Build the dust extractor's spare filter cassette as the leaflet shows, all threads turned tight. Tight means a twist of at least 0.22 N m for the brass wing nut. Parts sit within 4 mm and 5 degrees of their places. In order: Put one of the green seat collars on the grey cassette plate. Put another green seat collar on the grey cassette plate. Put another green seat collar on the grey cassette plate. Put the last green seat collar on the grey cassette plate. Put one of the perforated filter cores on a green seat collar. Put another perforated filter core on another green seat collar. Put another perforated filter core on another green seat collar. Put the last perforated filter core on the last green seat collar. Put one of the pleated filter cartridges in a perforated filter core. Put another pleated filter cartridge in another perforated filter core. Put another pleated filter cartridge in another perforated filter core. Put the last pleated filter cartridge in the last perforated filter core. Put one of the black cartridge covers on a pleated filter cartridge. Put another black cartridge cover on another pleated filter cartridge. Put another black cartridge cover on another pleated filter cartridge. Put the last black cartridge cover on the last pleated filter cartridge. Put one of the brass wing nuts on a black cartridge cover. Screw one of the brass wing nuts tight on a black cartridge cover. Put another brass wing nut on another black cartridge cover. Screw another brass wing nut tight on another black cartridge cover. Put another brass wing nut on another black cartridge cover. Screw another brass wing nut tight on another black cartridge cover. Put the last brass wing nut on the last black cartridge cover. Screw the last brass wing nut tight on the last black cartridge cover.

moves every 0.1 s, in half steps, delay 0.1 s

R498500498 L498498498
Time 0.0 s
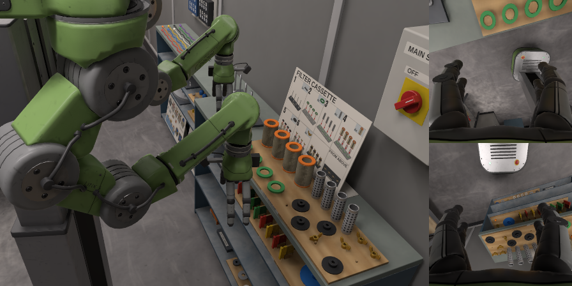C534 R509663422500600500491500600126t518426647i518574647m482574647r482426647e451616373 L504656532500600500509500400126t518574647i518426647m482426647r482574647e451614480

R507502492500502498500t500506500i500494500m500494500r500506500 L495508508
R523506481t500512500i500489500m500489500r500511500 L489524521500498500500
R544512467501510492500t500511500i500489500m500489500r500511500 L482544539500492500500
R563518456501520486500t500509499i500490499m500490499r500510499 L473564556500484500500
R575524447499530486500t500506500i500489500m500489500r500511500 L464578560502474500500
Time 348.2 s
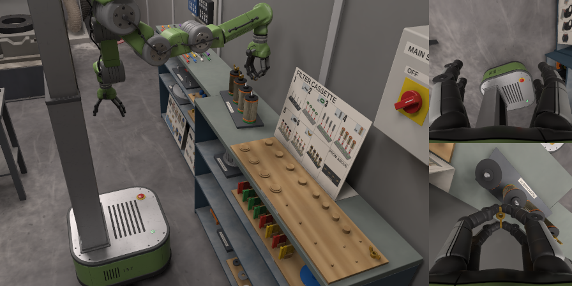C534 R543668617500600500418500557000t518493646i518507646m482508646r482493646e479613574 L364754682500600500600500499126t518574647i518426647m482426647r482574647e392666615

hold
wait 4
R484498503
R468500508
R457506513502502500500
R453512513
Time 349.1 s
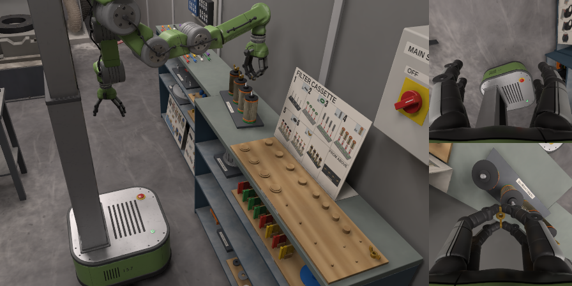C534 R539668619500600500418500558000t518493646i518507646m482508646r482493646e475616574 L364754682500600500600500499126t518574647i518426647m482426647r482574647e392666615

R468518508
R486520503
R498518498
R500518498
R500518496t500509496i500486493m500484492
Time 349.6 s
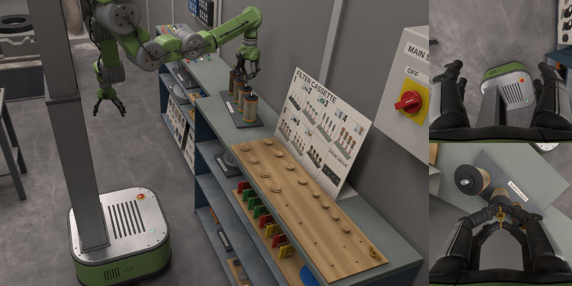C534 R534673620500600501419500558000t518493646i518507646m482508646r482493646e473620574 L364754682500600500600500499126t518574647i518426647m482426647r482574647e392666615

R498514498500502500500
R498508498500516500500
R498502498500536500500
R498502498500568500500
R498502498500594500500
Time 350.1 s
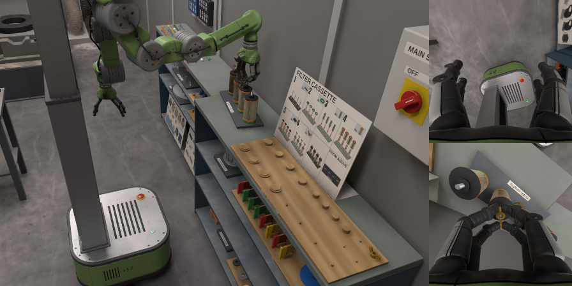C534 R534675620500600500426500568000t518492646i518507646m482508646r482493646e473622574 L364754682500600500600500499126t518574647i518426647m482426647r482574647e392666615

R498502498500608500500
R498502498500610500500e502510500
R498500498500598500500
R498498498500580500500
R498494498502548500500
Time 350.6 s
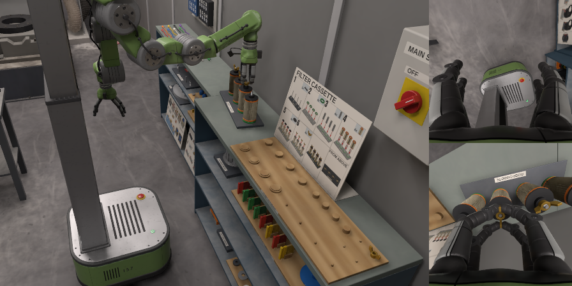C534 R534675620501600500513500599000t518492646i518507646m482508646r482493646e473625574 L364754682500600500600500499126t518574647i518426647m482426647r482574647e392666615

R498488498
hold
R498488500500500500500
hold
hold
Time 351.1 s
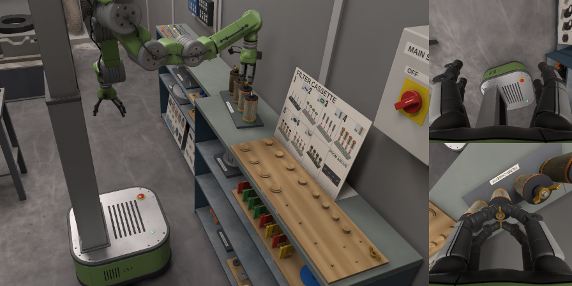C534 R534675620500600500527500596000t518492646i518507646m482508646r482493646e473625574 L364754682500600500600500499126t518574647i518426647m482426647r482574647e392666615

R498490500t500508496i500490495m500488494r500512494
Rt500503499i500497499m500496498r500504498
Rt500499500i500501500m500501500r500499500
R498490498t500499500i500501500m500501500r500499500
R498486498500494500500t500499500i500502500m500502500r500499500
R498484496500486500500t500499499i500503500m500503500r500499499
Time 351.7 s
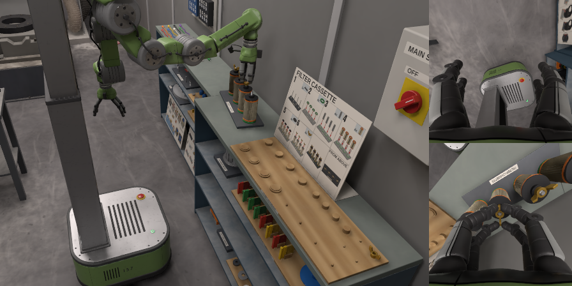C534 R534673620500600500525499597003t518489647i518509646m482509646r482490647e473624574 L364754682500600500600500499126t518574647i518426647m482426647r482574647e392666615

R496484494500476500500t500496499i500505500m500505500r500495499
R493488488500470500500t500496500i500505500r500495500
R489488481500466500500
R484492471500464500500
R480498465498464500500m500501500
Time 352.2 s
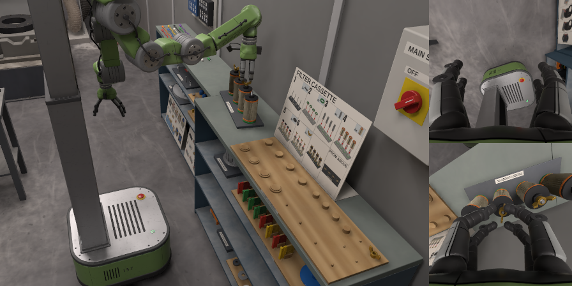C534 R532670617501600501499499600012t518486647i518514646m482514646r482486646e471624572 L364754682500600500600500499126t518574647i518426647m482426647r482574647e392666615

R480504465498464502500i500501500
R484510471500464502500
R489516479500468500500
R491518487500474500500
R496514492500482500500
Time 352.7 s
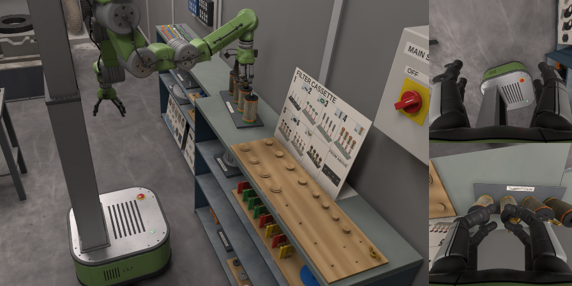C534 R528673611500600501470499595013t518485647i518515646m482515646r482486646e467627567 L364754682500600500600500499126t518574647i518426647m482426647r482574647e392666615

R498508496500490500500
hold
hold
hold
R479498523t500505500i500496500m500496500r500505500
R463498550
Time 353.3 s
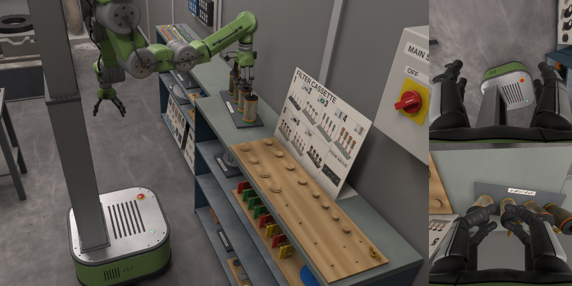C534 R527674612500600501465499594012t518486647i518514646m482514646r482486647e466628567 L364754682500600500600500499126t518574647i518426647m482426647r482574647e392666615

R476498568t500505500m500496500r500505500
R504500570t500505500i500496500m500498501r500505500
R540500558t500505500i500496500m500498501r500505500
R565500540t500504500i500496501m500502501r500501500
R579498519i500496500r500501499
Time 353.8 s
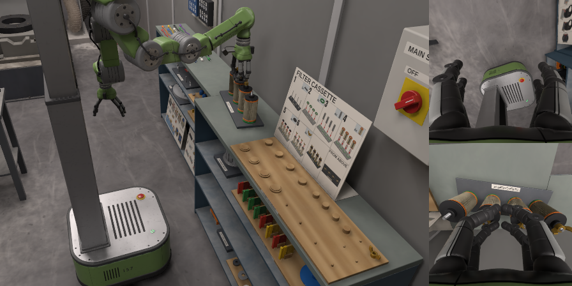C534 R531674628500600500466500594000t518494647i518509647m482508647r482493647e473621578 L364754682500600500600500499126t518574647i518426647m482426647r482574647e392666615

R578500497i500499500m500499500r500501500
R562496464502500498500t500507497i500491496m500489496r500511496
R540496435t500513493i500480490m500478490r500522490
R503500424t500520488i500470481m500470482r500529482e487528455 Le500502500
R470500430t500514492i500477487m500478488r500522488
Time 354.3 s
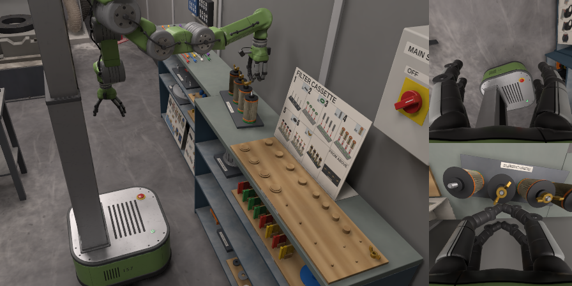C534 R544674619500600501466500594000t518498646i518508647m482506646r482496646e480617575 L364754682500600500600500499126t518574647i518426647m482426647r482574647e392666615

R438502446t500506496i500488493m500489494r500511494
R424500465t500513492i500478488m500480488r500520488
R417502491t500520488i500470481m500471481r500529481
R427500517t500521488i500469481m500470481r500530481
R449502547
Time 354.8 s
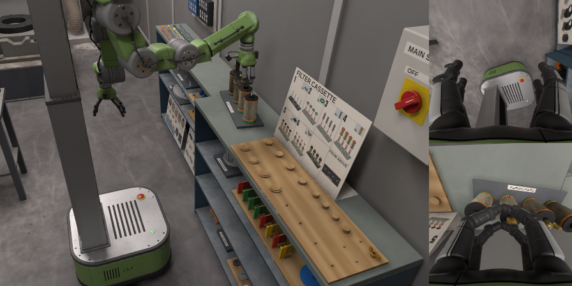C534 R528674612501600501466499594000t518497645i518507646m482505645r482496646e468626568 L364754682500600500600500499126t518574647i518426647m482426647r482574647e392666615

R472504568m500471482
R510504567
R546500555t500517490i500473484m500475485r500526484
R569498540t500510494i500483491m500484492r500516491
R577498521t500502498i500493497m500494497r500506497
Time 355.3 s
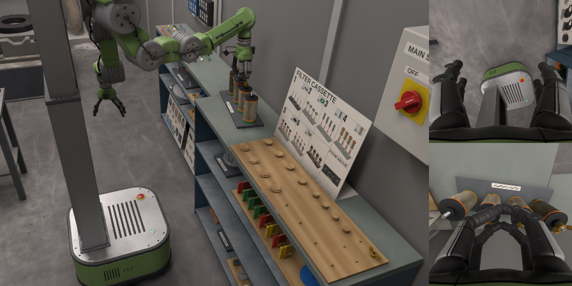C534 R532674628500600499465500594000t518497645i518507646m482506645r482496646e473620579 L364754682500600500600500499126t518574647i518426647m482426647r482574647e392666615

R571498489t500499500i500498499m500499499r500501499
R559496458m500499499
R532498434i500498499
R503500424t500503498i500492496m500493496r500507496
R466502434i500491496m500492496r500508496
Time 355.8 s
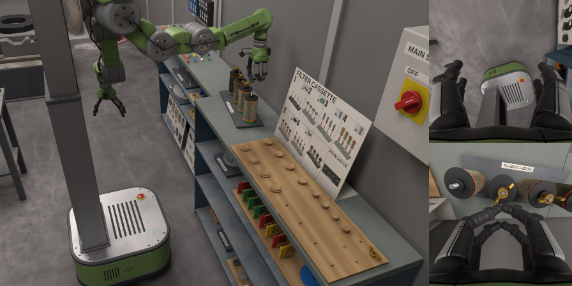C534 R544674620500600500465500594000t518496645i518509646m482508646r482494646e481615577 L364754682500600500600500499126t518574647i518426647m482426647r482574647e392666615

R437500452t500500499i500497499m500498499r500502499
R418500471i500498499r500501499
R415502487m500499499
R431500520
R451502553i500498499e484496525
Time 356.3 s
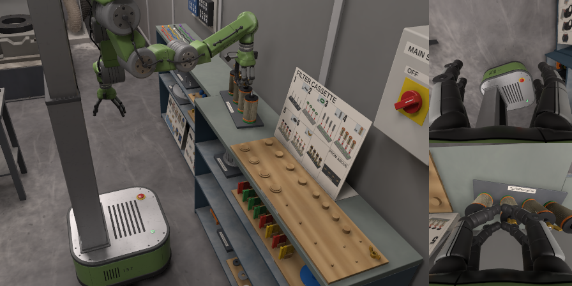C534 R528674612501600501466499594000t518495645i518508646m482506644r482493645e467628567 L364754682500600500600500499126t518574647i518426647m482426647r482574647e392666615

R484504571e509478542
R516502569m500501501
R547498553
R568496536t500502500i500497499
R579498511
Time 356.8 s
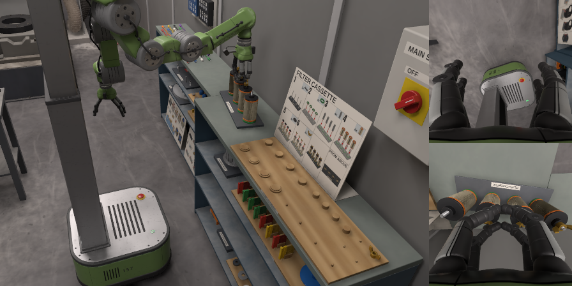C534 R532675628500600499465500594000t518495645i518508646m482508645r482494645e474620579 L364754682500600500600500499126t518574647i518426647m482426647r482574647e392666615

R575498489
R555498456m500498499
R532500432t500504498i500492497m500493497r500507497
R493502426t500500499i500496499m500497500r500503500
R458500435m500498500
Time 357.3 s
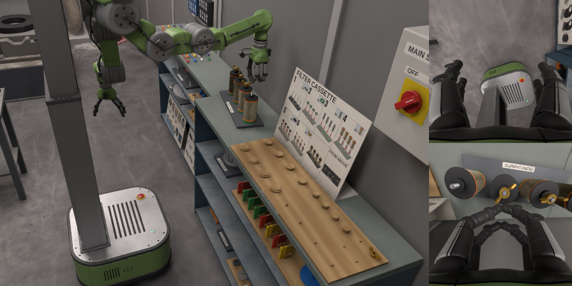C534 R543674618500600501466499594000t518497645i518508646m482507645r482494645e479618574 L364754682500600500600500499126t518574647i518426647m482426647r482574647e392666615

R431500450t500503499i500492497m500493497r500508497
R420500467t500512494i500480489m500480489r500520489
R422502499t500520489i500472482m500470482r500529481
R434500528t500520489
R454502557r500529482
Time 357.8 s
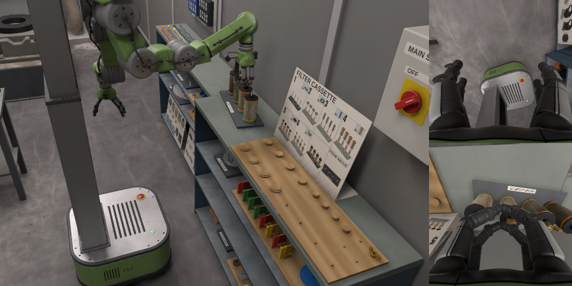C534 R528674613501600501466499594000t518497645i518506645m482505644r482495645e467628567 L364754682500600500600500499126t518574647i518426647m482426647r482574647e392666615

R480504571t500520489i500471482
R520504565
R555498549t500514493i500479488m500480489r500521488
R574496533t500506496i500488494m500490495r500512494
R579498515t500499499i500498499m500499499r500502499
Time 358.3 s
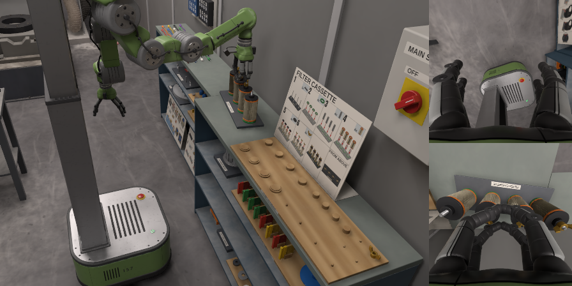C534 R533675628500600499465500594000t518497645i518507646m482506645r482495645e474620579 L364754682500600500600500499126t518574647i518426647m482426647r482574647e392666615

R569498482i500498499m500500499r500501499e548458503
R551498451i500499499m500499499e531484478
R522498428i500498499e501518460 Le498498502
R491500424t500507497i500487493m500487494r500513493
R456500439t500502499i500494497m500495498r500505497
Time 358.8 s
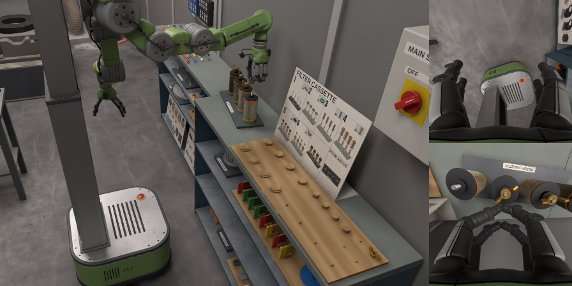C534 R543675618500600501465499594000t518497644i518508646m482507645r482495645e479618574 L364754682500600500600500499126t518574647i518426647m482426647r482574647e392666615

R431500456t500503499i500492497m500493497r500507497
R416502477t500511495i500481491m500482491r500519491
R419502491t500496502i500503502m500503502r500497502
R450500499t500498502i500499501m500500502r500499502
R478502501t500499502i500498501r500500501
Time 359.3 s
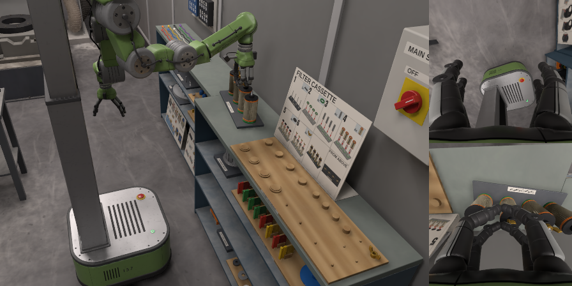C534 R527674612501600501466500594000t518494646i518509647m482506645r482493647e465628567 L364754682500600500600500499126t518574647i518426647m482426647r482574647e392666615

Ri500496500m500499502
Rt500506497i500490495m500494497r500512494
R498502500t500510494i500484491m500488493r500518491
R498490500t500504496i500492494m500495496r500510494
R502476506t500492499i500506499m500508500r500495498
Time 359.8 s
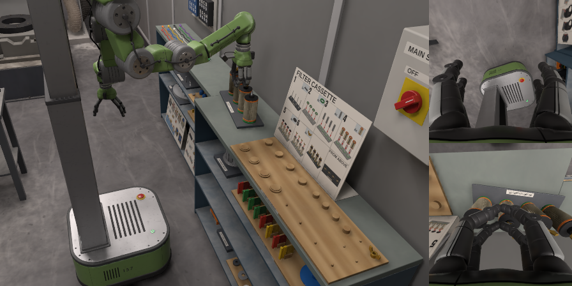C534 R526674612500600500466500594000t518495645i518506646m482505645r482493646e465628567 L364754682500600500600500499126t518574647i518426647m482426647r482574647e392666615

R517470521500492500500t500484501i500515501m500517502r500485500
R530476534500484500500t500485502i500515502m500517502r500485501
R534486538500484500500m500512502
R528494532500488500500m500505500
R515498517m500501500
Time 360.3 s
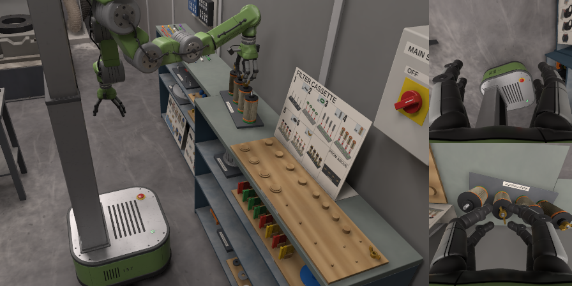C534 R533670620499600500456500590026t518478647i518521647m482522647r482479646e473620574 L364754682500600500600500499126t518574647i518426647m482426647r482574647e392666615

hold
hold
Rt500501500m500499500r500501500
hold
hold
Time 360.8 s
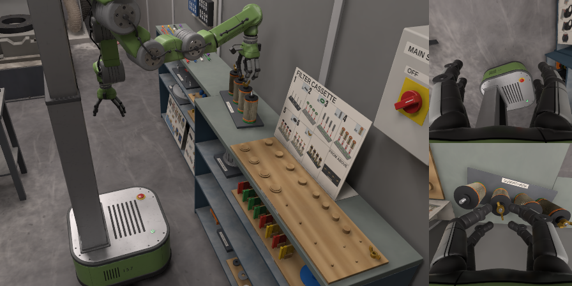C534 R534669620500600500456500590026t518479647i518521647m482521646r482479646e473620574 L364754682500600500600500499126t518574647i518426647m482426647r482574647e392666615

R500502498500494500500t500503500i500497500m500498500r500502500
R500506498500486500500t500506500i500495500m500496500r500504500
R498510498500478500500i500495500m500496500r500504500
R498510498500474500500i500495500m500495500r500505500
R498510498500476500500t500503499i500496499m500497499r500503499
R498510498500482500500t500508497i500489496m500490497r500510497
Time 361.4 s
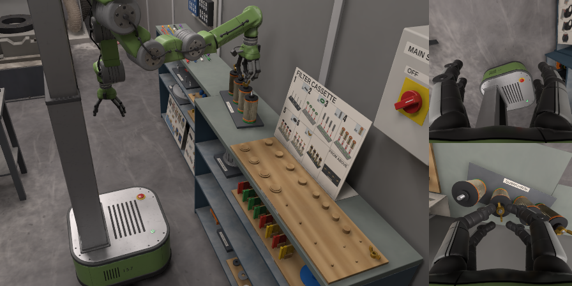C534 R534672620500600500442500581014t518485647i518516647m482516646r482484646e473620574 L364754682500600500600500499126t518574647i518426647m482426647r482574647e392666615

R498518498500490500500t500502500i500498500m500499500r500501500
R498524498t500498501i500502501
R500518496m500503502
hold
hold
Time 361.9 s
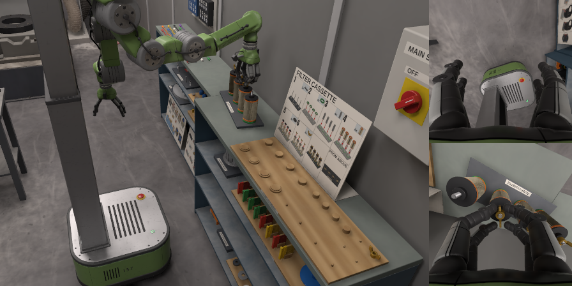C534 R534676620500600500437500577011t518486647i518514646m482514646r482486646e473622574 L364754682500600500600500499126t518574647i518426647m482426647r482574647e392666615

hold
R498498498t500505500i500495500m500495500r500504500
hold
Rt500505500i500495500m500494500
Rt500505500i500495500m500494500r500504500
Rt500505500i500495500m500494500r500504501
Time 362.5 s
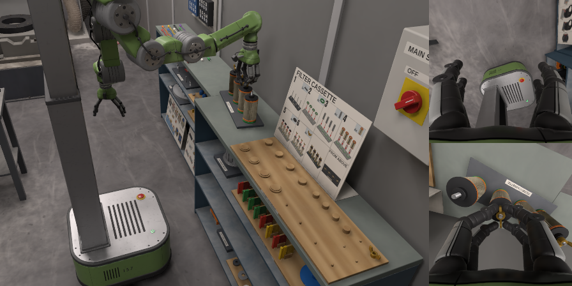C534 R534676620500600500437500578003t518491647i518510647m482510647r482489646e473622574 L364754682500600500600500499126t518574647i518426647m482426647r482574647e392666615

Rt500500499i500499500m500499500
Ri500500499m500500499r500502500
Rt500511495i500486494m500485493r500512494
Rt500519491i500475487m500474486r500523487
Rt500524487i500467480m500466479r500530480
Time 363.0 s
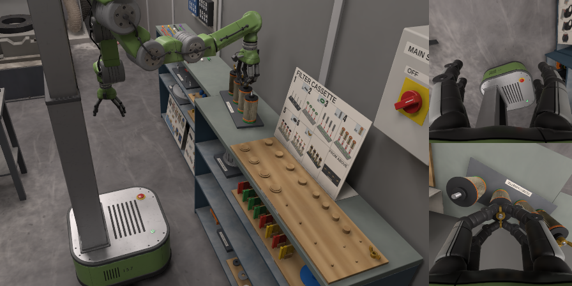C534 R534676620500600500437500578000t518493646i518508647m482508647r482492646e473622574 L364754682500600500600500499126t518574647i518426647m482426647r482574647e392666615

R498498498502522500500
R500498498502560500500
R500498498500590498500m500468480r500529482
R498498498500602498500
R500498498500604500500
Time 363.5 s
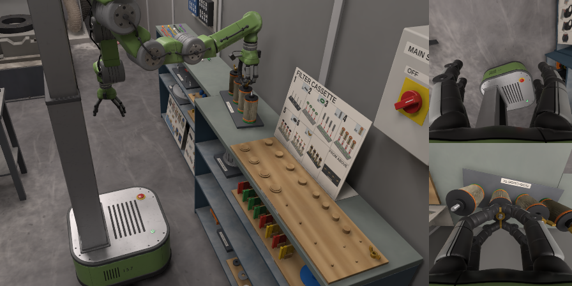C534 R534676620500600500477500597000t518493646i518507646m482507647r482493646e473625574 L364754682500600500600500499126t518574647i518426647m482426647r482574647e392666615

R500498498500604500500
R500498498500604500500
R498498498500604498500
R498498498500600498500i500470481
R498498498500590500500
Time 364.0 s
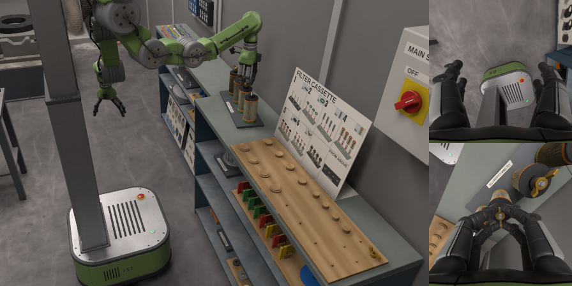C534 R534676620500600500564500577000t518492647i518505646m482508647r482494646e473628574 L364754682500600500600500499126t518574647i518426647m482426647r482574647e392666615

R500498498500568500500i500473483m500466479r500526484
R500498498500544500500
R498498498500526498500
R498498498500500500500
Ri500475484m500464478r500524485
